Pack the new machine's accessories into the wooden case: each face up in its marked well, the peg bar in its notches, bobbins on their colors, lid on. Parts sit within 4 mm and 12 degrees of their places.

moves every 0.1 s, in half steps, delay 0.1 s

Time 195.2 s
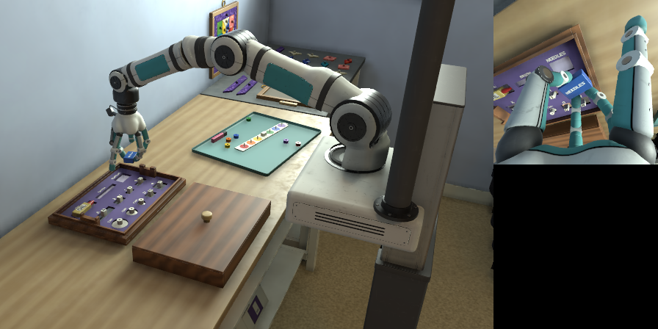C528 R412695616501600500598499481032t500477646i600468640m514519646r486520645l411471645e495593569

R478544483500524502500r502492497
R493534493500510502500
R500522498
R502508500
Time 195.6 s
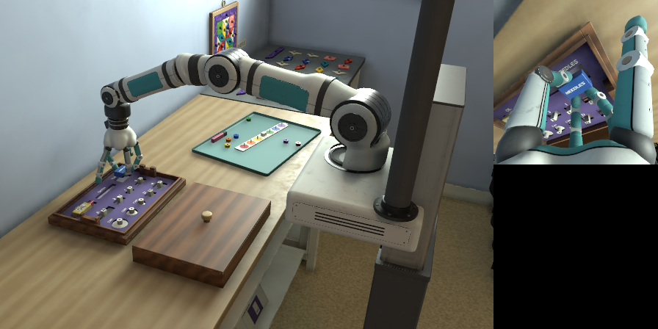C528 R407705612500600500594499465032t500476646i600468640m514519646r486520645l411471645e491605567

R502502500
hold
hold
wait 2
R504498501500502500500
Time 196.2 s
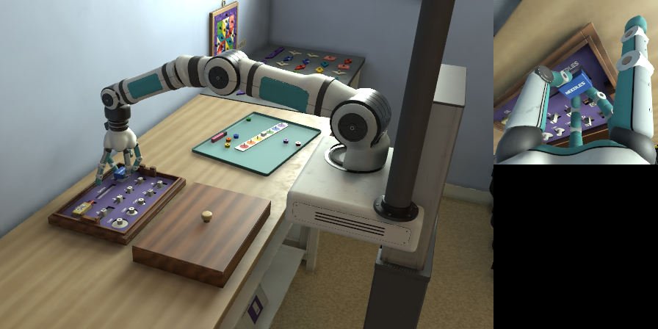C528 R407705612500600500594500465032t500476646i600468640m514519646r486520645l411471645e491606568

hold
R504498501
hold
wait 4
R504502501502500502500
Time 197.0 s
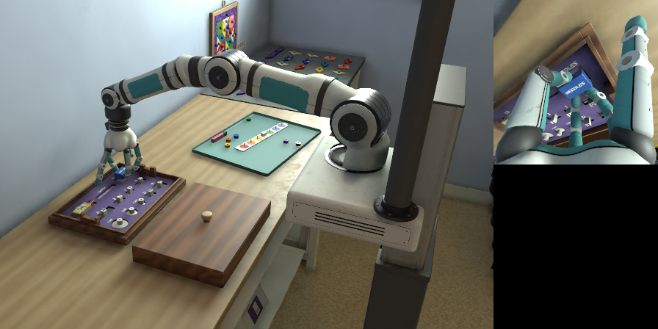C528 R407705613500600500593500464032t500476646i600468640m514519646r486520645l411471645e491606568

R504506503
R504508501
R502508500
R502504500
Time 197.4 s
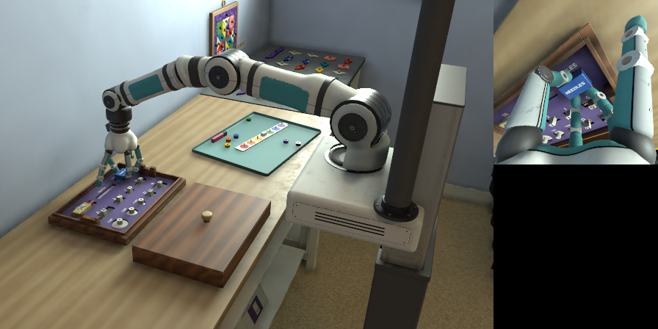C528 R408707613499600500593501464032t500476646i600468640m514519646r486520645l411471645e491606568

R502502500
Rm498490496r502492497
hold
hold
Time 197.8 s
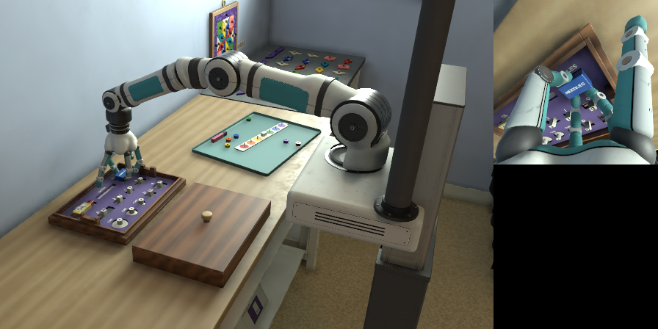C528 R407708613499600501593501464032t500476646i600468640m514519646r485520646l411471645e491607568

hold
R502496498
R502492498
R502488500
R504490501
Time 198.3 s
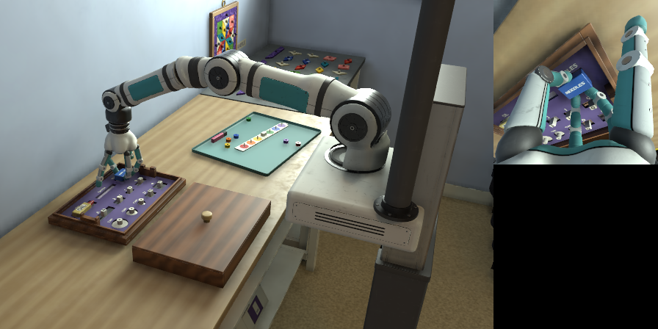C528 R407707613499600500593501464032t500476646i600468640m514519646r485520646l411471645e491606568

R504494501
hold
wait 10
R502496498
R502494498
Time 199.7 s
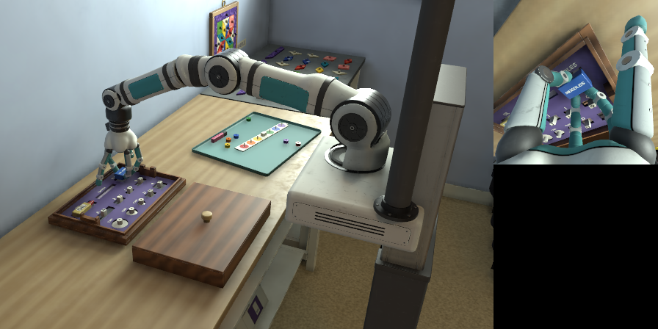C528 R408706613499600500593501464032t500476646i600468640m514519646r485520646l411471645e492605568

R502490500
R504486501
hold
hold
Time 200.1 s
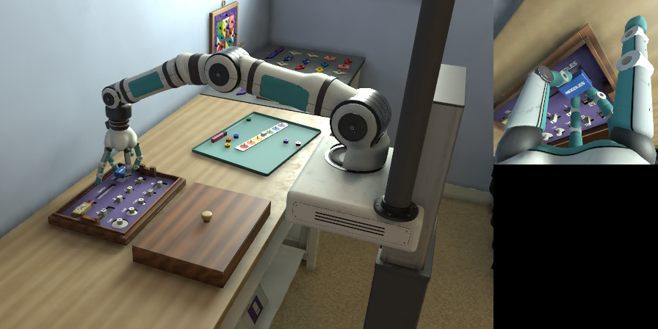C528 R408704613499600500593501464032t500476646i600468640m514519646r485520646l411471645e492604568

hold
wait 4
R502506498
R500512498498502502500
R500512500
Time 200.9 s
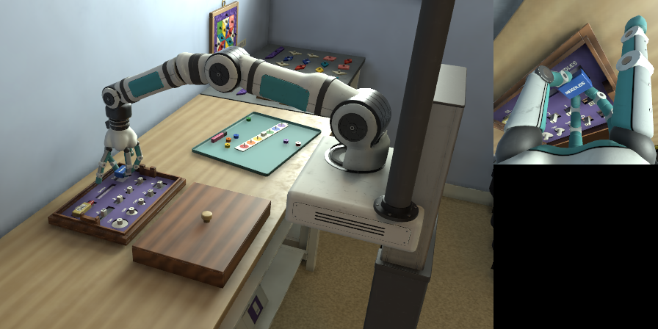C528 R408705613499600500593501464032t500476646i600468640m514519646r485520646l411471645e492604568

R502508500
R504506499
hold
R502500500
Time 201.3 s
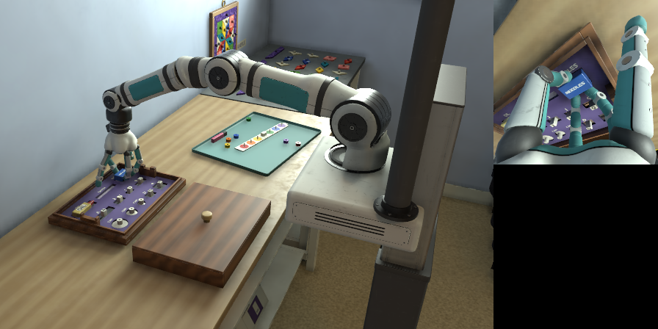C528 R407708613499600499593501463032t500476646i600468640m514519646r485520646l411471645e491606568

hold
Rm499490497r501492497
hold
hold
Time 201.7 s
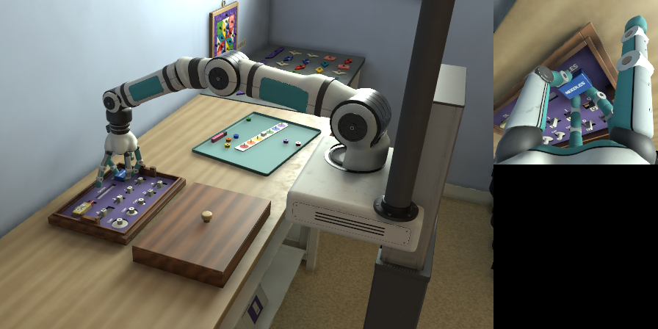C528 R407708613499600499593501463032t500476646i600468640m514519646r485520646l411471645e491607568

hold
Rt500506498m499495498r500496499
Rt500501500m500500499r500499500
Rt500499500m500501500r500501500
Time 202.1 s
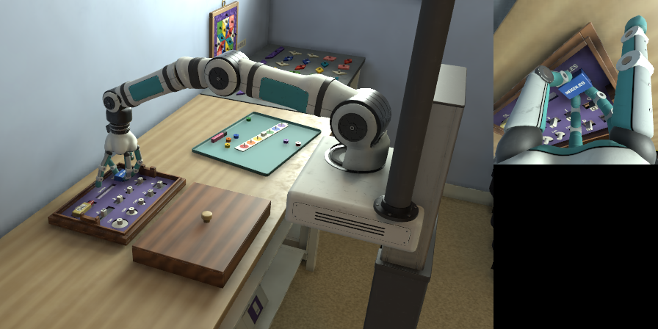C528 R407708613499600499593501463032t500476647i600468640m514519647r485520646l411471645e491607568

Rm501501500r499501500
Rt500500499
Rt500499499m502501500r499501500
Rt500496499m503503500r497503500
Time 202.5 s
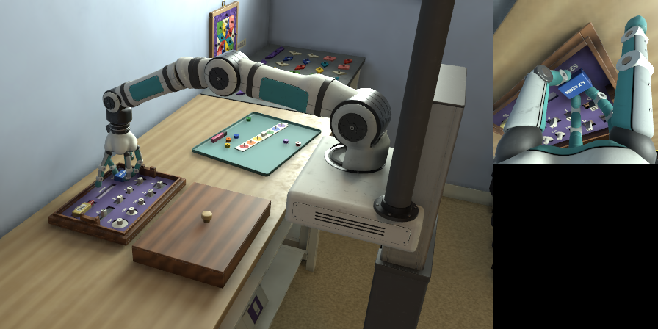C528 R407708613499600499593501463035t500474647i600468640m515521647r485521646l411471645e491607568

hold
Rt500497500i504499497m502503500l492497496
Ri507498495l487496492
Ri510497492l487496492
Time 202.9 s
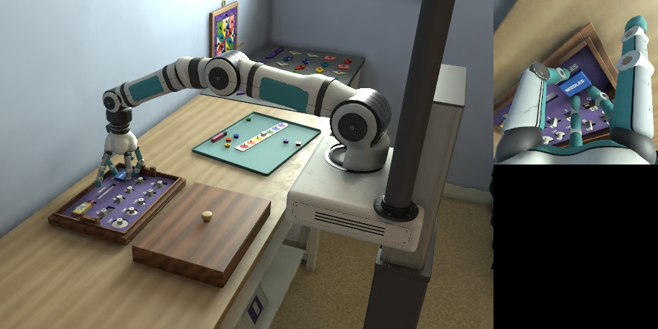C528 R407708613499600499593501463043t500470646i600467640m517523647r482524646l409471644e491607568

Ri507498494l487496491
Ri506498495l490497493
Ri504498496l492497494
Ri503499497l495498495
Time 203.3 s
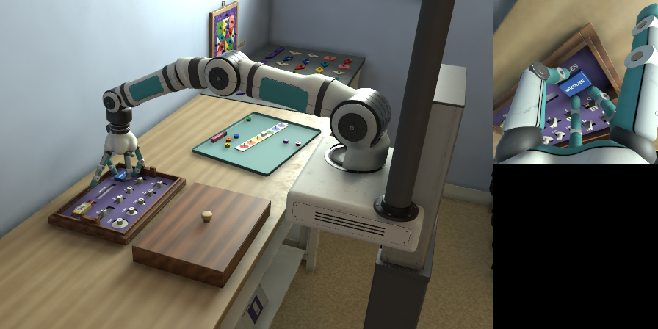C528 R407708613499600499593501463044t500470646i609465632m518524647r482524646l393466634e491607568

hold
R502496500l499499499
R502488500i501500499l498499498
R504478501l496499496
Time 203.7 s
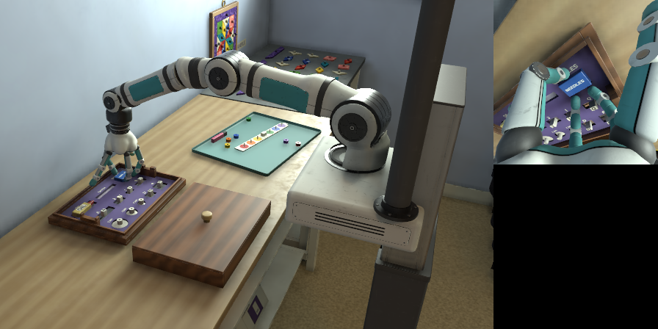C528 R407708613499600499593501463044t500470646i612464630m518524647r482524646l391464632e491607568

R508464503l498500498
R511452508
R519442521500502498500
R534440535
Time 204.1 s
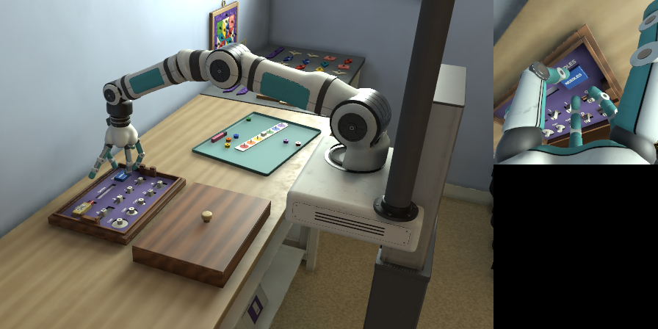C528 R408701614498600500593501463044t500470646i613464629m518524647r482524646l388464629e493601568

R548442551
R553450558
R542466546
R526482528
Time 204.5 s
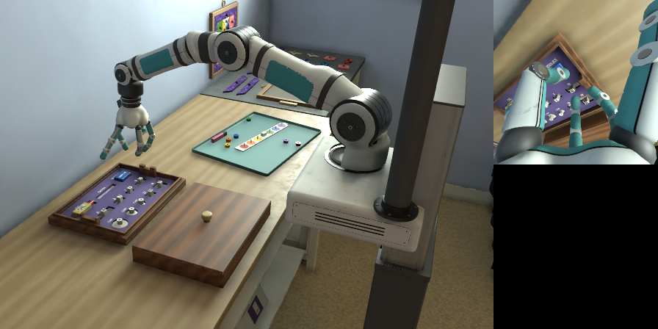C528 R417689624499600500593501463044t500470646i613464629m518524647r482524646l387464629e498590572

R515494512502500498500
hold
hold
hold
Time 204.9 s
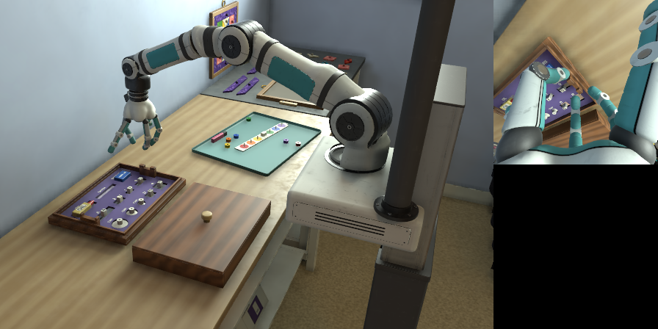C528 R420687628500600500593500463044t500470646i613464629m518524647r482524646l387464629e500588573

B500499500
B500490500
B499476500
B498464500
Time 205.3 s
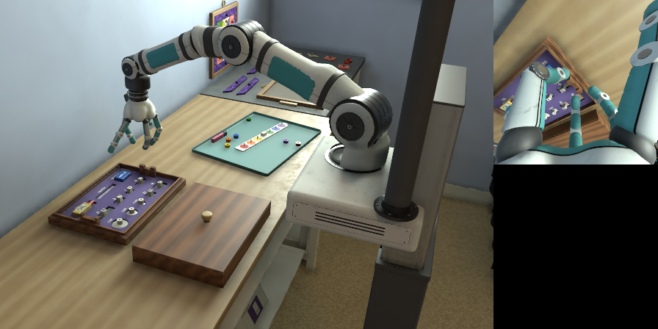C528 R421687628500600501593500463044t500470646i613464629m518524647r482524646l387464629e500588575

B498462499
B499471499
B499487500
hold
